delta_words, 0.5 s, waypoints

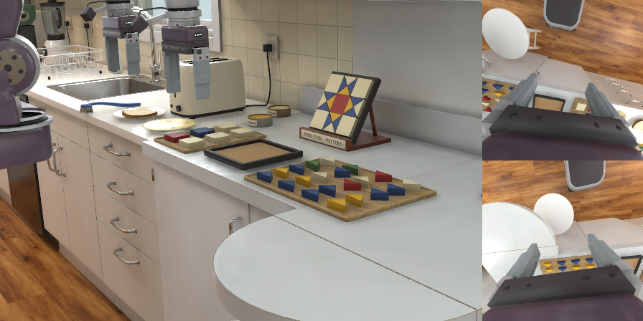R -113 217 1292, 0 100 0, -60 0 80, 94. L -291 212 1610, 0 100 0, -60 0 80, 94. Base. Camera 499, -1 27 96, 100 4 0

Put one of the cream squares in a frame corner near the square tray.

R near 2 tipaway 0 L up 1 near 2 tipaway 0 B527537475
